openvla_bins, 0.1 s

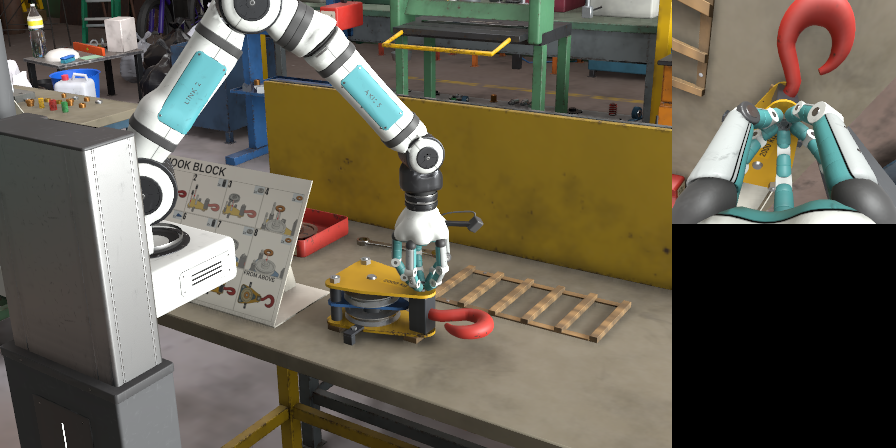R 161 107 1717, 4 93 35, -91 18 -38, 15, tips 0 -16 146, 16 -5 145, 9 12 146, -9 12 146, -14 -5 145. Base. Camera 833, -4 -93 -35

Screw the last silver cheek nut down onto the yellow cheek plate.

128 128 128 128 124 127 0 128 123 130 133 125 131 130 134 132 126 132 131 124 126 130 128 128 128
